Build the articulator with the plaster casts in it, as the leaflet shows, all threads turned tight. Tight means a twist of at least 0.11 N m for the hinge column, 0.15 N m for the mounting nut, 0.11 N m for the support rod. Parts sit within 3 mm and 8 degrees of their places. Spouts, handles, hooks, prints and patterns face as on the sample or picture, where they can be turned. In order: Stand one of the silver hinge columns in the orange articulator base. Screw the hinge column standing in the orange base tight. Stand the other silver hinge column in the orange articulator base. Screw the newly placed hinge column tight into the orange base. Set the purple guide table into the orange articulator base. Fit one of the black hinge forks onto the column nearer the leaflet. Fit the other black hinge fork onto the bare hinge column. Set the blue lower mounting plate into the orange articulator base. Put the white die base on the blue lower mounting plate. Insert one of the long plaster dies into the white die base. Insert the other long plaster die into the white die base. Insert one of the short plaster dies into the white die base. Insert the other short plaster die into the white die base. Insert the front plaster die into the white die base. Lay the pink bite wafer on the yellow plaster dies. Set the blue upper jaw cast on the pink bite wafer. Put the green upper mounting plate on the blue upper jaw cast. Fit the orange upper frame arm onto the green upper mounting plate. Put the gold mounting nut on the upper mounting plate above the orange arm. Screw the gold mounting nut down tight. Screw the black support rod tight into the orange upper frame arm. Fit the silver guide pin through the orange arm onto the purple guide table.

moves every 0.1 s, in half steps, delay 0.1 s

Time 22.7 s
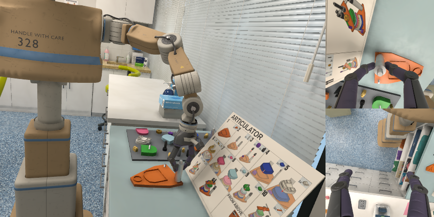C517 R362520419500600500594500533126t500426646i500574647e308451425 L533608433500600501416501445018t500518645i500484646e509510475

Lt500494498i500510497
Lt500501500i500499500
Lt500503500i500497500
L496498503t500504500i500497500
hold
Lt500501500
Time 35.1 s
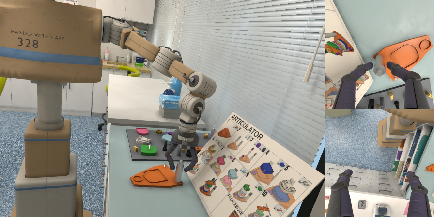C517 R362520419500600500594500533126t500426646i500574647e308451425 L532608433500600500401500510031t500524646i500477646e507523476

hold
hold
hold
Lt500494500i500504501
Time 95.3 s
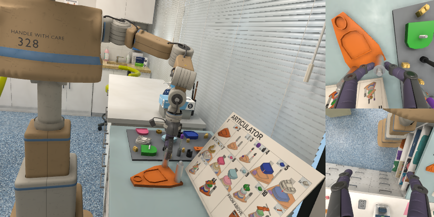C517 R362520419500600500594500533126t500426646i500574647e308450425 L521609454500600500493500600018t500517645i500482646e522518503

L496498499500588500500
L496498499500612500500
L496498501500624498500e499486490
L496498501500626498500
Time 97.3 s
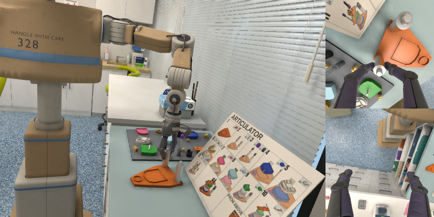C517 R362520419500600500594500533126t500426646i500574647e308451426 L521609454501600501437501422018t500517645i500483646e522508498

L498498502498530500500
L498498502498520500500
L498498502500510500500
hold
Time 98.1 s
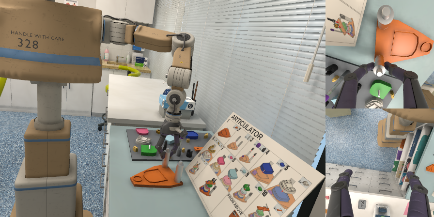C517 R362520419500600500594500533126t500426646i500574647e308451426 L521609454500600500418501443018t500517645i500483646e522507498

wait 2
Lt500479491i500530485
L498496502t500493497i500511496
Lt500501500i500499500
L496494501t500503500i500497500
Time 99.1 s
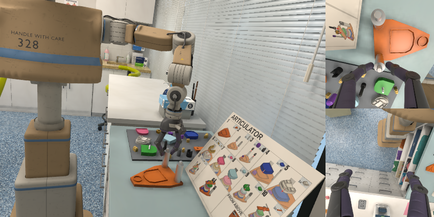C517 R362520419500600500594500533126t500426646i500574647e308451426 L521605454500600500413500451027t500522646i500478646e522505498

L509426479500462500500i500499500e495466489
L515436466500444500500i500499500e490472472
L520452458500432500500t500501500e487486464
L522464455500426500500i500499500
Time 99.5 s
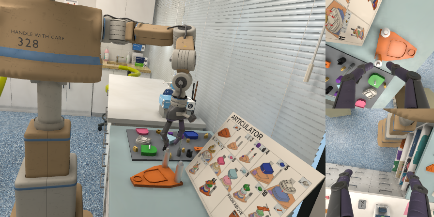C517 R362520419500600500594500533126t500426646i500574647e308450425 L524592449500600500432500427030t500523646i500477646e522499498

L522482457500424500500
L522494457500424500500
L522512459500426498500
L519530462500432498500
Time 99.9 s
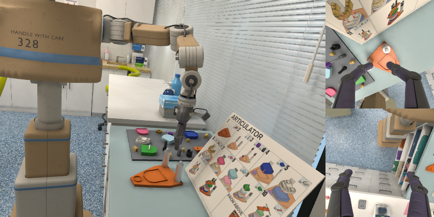C517 R362520419500600500594500533126t500426646i500574647e308450425 L529589439500600500479500402031t500524646i500476646e518499489

L514550470500446498500
L509560479498462498500
L505554491498478498500
L500538498
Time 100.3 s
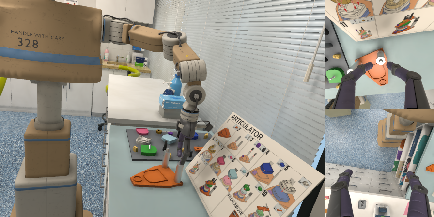C517 R362520418500600500594500533126t500426646i500574647e308450425 L532600433500600500514500401031t500524646i500476646e512507479

L498518502
hold
hold
L496496501500500500500
hold
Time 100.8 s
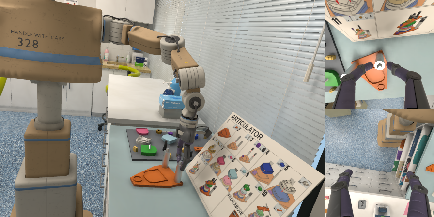C517 R362520419500600500594500533126t500426646i500574647e308450426 L533604433501600500515500401031t500524646i500476646e511511478

hold
hold
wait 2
L497496506
hold
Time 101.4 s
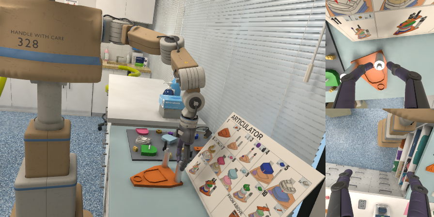C517 R362520419500600500594500533126t500426646i500574647e308450425 L532604433500600500515500401031t500524646i500476646e511511477

L496496503
hold
hold
L496504503
L496512503
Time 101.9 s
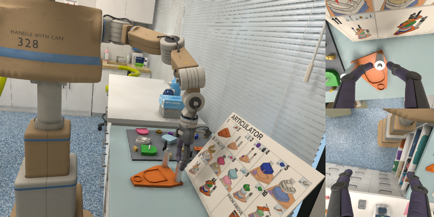C517 R362520419500600500594500533126t500426646i500574647e308450425 L532604433500600500516500401031t500524646i500476646e511511477

L496516503
L498514502
L496512503
L496506503
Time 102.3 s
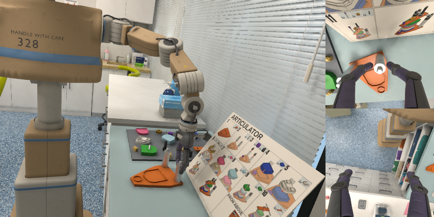C517 R362520419500600500594500533126t500426646i500574647e308450425 L532608433500600500515500401031t500524646i500476646e510513477

hold
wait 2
Lt500496500i500504500
hold
L498496502
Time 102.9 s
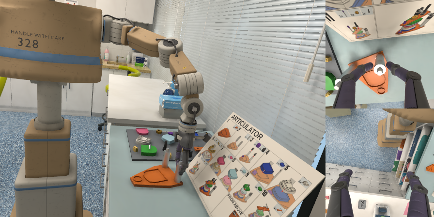C517 R362520419500600500594500533126t500426646i500574647e308450426 L532609433500600500515500401028t500522646i500478646e510514476

Lt500496500i500504500
Li500504500
Lt500496500i500499500
Lt500491497i500514495
Lt500481491i500529486
L495498505500498500500t500474486i500540477
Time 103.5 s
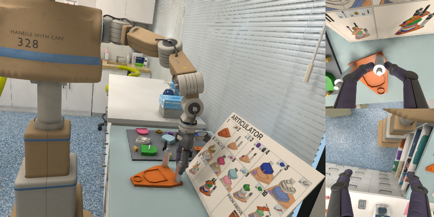C517 R362520419500600500594500533126t500426646i500574647e308450425 L533609433500600500516500401021t500518646i500480646e509514476

hold
L496496503500506500500t500474487i500539478
L496496503500516500500
L496498503500526500500
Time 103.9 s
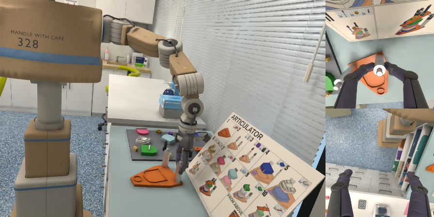C517 R362520419500600500594500533126t500426646i500574647e308450426 L532609433500600500516500401018t500517645i500482646e509514476

L496498503500534500500
L496498503500536500500
L496498503498532500500
L496498503498526500500
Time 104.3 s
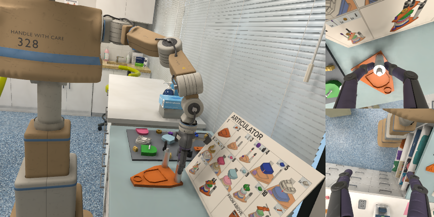C517 R362520419500600500594500533126t500426646i500574647e308450426 L532609433500600500494500400018t500517645i500482646e509513476

L496498503500522500500
L496498503500514500500
hold
hold
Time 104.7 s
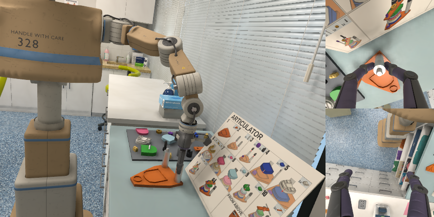C517 R362520419500600500594500533126t500426646i500574647e308450425 L532609433500600500480500402018t500517645i500482646e510512476

Lt500480490i500530485
L496496503t500493497i500511496
Lt500501500i500499500
L496494501t500503500i500497500
L496482501t500504500i500495500
L497466504t500508500i500492500
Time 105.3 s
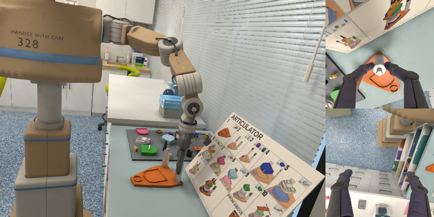C517 R362520419500600500594500533126t500426646i500574647e308450425 L532609433500600500478500402024t500520645i500480646e510512476

L497440504
L492424513500498498500i500496501
L476430541501488496500t500502501
L460454575501478492500
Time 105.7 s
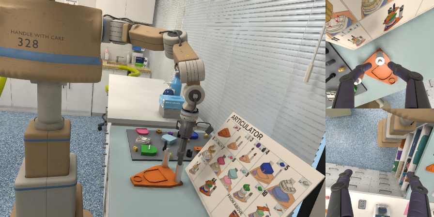C517 R362520419500600500594500533126t500426646i500574647e308450426 L532599433501600499479499402037t500527645i500473646e513505480

L454476599499472490500
L453492609499468490500e536492594
L457504613501464490500
L462512614502464488500
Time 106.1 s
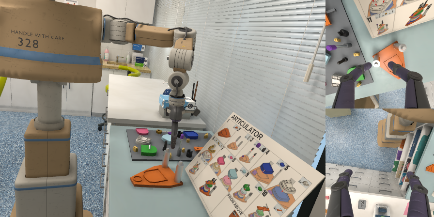C517 R362520419500600500594500533126t500426646i500574647e308450425 L525593451508600499497499400038t500528646i500473647e522501500

L470516617504464488500
L474518616504464488500
L482520617506464489500
L488522617506464489500
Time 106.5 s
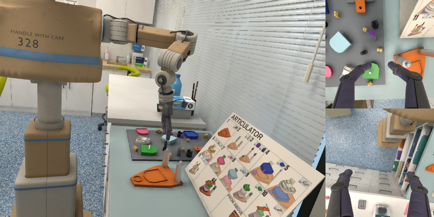C517 R362520419500600500594500533126t500426646i500574647e308450425 L519596474516599503522499402038t500528646i500473647e525503515

L497522615505466491500
L505524616505464491500
L511526616508464489500
L515528613508466489500
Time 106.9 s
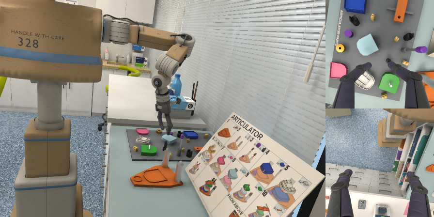C517 R362520419500600500594500533126t500426646i500574647e308450425 L519602501522597512549500413038t500528646i500473647e525507529

L521528612508468489500
L528528607507468491500
L530528595507472493500
L528526580507476493500
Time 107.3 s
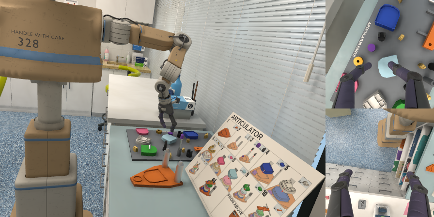C517 R362520419500600500594500533126t500426646i500574647e308450425 L524608523525594523567500426038t500528646i500473647e522508543

L519520555505484495500
L512516534503490496500
L504508517
L499500506500498500500
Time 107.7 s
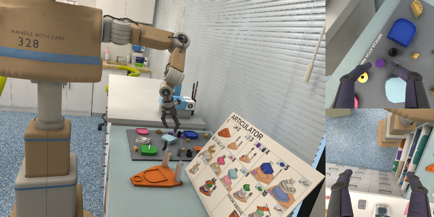C517 R362520419500600500594500533126t500426646i500574647e308450425 L528613534525593528575500434038t500528646i500473647e520507548

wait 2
L498498502
hold
L498500502
L498508500
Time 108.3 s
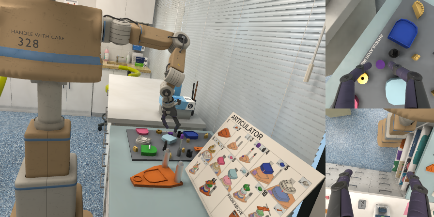C517 R362520419500600500594500533126t500426646i500574647e308450425 L528613534525593528575500434038t500528646i500473647e520507548

L498516500
L498520500
L498518500
L496514501
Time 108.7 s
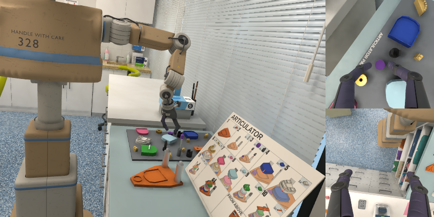C517 R362520419500600500594500533126t500426646i500574647e308450425 L529617534525593528575500434038t500528646i500473647e521508545

L496508501
hold
L498498500
hold
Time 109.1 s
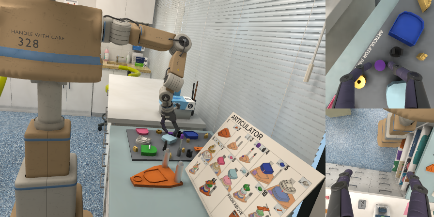C517 R362520419500600500594500533126t500426646i500574647e308450425 L528619534525593528575500434038t500528646i500473647e522509543

hold
hold
hold
L498498500
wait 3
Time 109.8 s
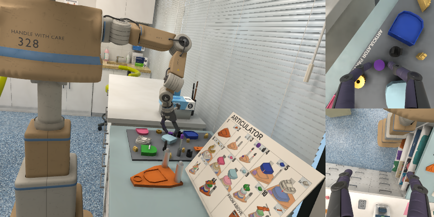C517 R362520419500600500594500533126t500426646i500574647e308450425 L528619533525593528575500434038t500528646i500473647e522509543

Lt500494500i500506500
hold
Lt500494500
Lt500494500i500506500
Lt500497499i500504499
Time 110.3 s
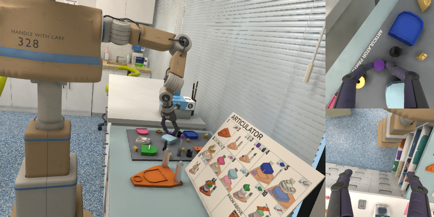C517 R362520419500600500594500533126t500426646i500574647e308450425 L528619533525593528575500434026t500521646i500479647e522509543

Lt500488496i500517494
Lt500480491i500529486
Lt500477490i500532484
Lt500478490i500532484
hold
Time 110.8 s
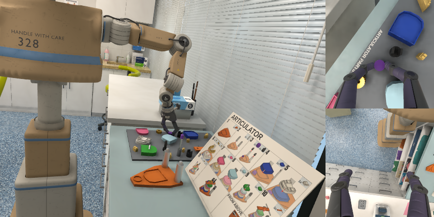C517 R362520419500600500594500533126t500426646i500574647e308450425 L528619533525593528575500434019t500518645i500482646e522509543

L498490502i500531485
L498478500t500479491
L493464491
L487448474
L481440449t500480491i500530486
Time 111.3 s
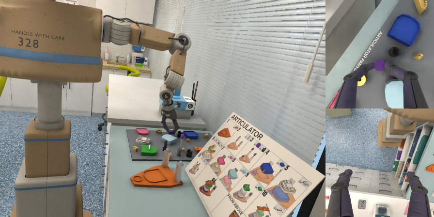C517 R362520419500600500594500533126t500426646i500574647e308450425 L528616533524593528575500434019t500517645i500482646e521508545

L476444422500502500500
L472456407
L470470407502502500500
L471478413e515496389
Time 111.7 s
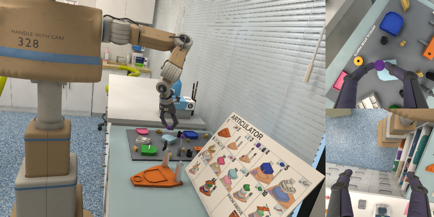C517 R362520419500600500594500533126t500426646i500574647e308450425 L524605519525593527574500433019t500517645i500482646e524508537

L470484411500502500500e506482380
L467484397500504498500e498472365
L463490388e483480358
L461494384500502500500e470480365
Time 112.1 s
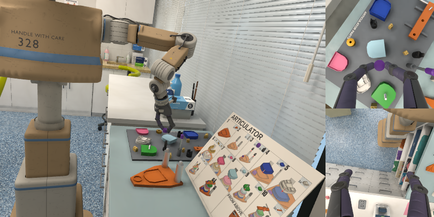C517 R362520419500600500594500533126t500426646i500574647e308451425 L518602500526593527573500432019t500517645i500482646e525506512

L463498386500502502500e458478377
L463502384500504502500
L461506384
L461508386498504500500
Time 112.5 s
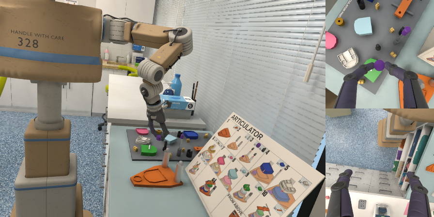C517 R362520418500600500594500533126t500426646i500574647e308450425 L511602475526592528572501431019t500517645i500482646e517502486

L463510386498504500500
L465514388498504500500
L464520390498504500500
L466524394
